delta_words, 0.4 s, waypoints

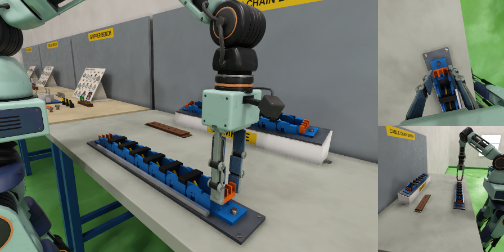R 76 215 362, 0 100 -1, -70 0 -71, 43. Base. Camera 282, 1 26 97, 100 -2 0

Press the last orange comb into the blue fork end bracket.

R down 11 away 5 tipaway 0 close 10
